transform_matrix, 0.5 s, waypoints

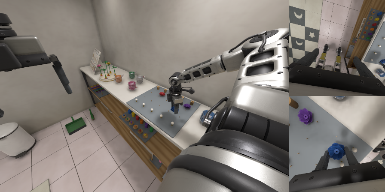R 289 -521 82, -9 -11 -99, -76 65 0, 47. L 403 -14 370, 0 0 -100, 0 -100 0, 110. Base. Head -45 35. Camera 102 -62 502, 58 -58 -57, -71 -71 0
right matrix: -0.646 -0.758 -0.089 0.289 -0.750 0.653 -0.106 -0.521 0.138 -0.002 -0.990 0.082; gripper: 0.047
left matrix: 1.000 0.001 0.000 0.403 0.001 -1.000 0.000 -0.014 0.000 0.000 -1.000 0.370; gripper: 0.110
base: 0.000 0.000 0.000
head: -0.785 0.609

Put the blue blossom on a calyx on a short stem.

right matrix: -0.536 -0.840 -0.078 0.398 -0.832 0.542 -0.120 -0.558 0.143 0.000 -0.990 0.225; gripper: 0.038
base: 0.001 0.000 0.000
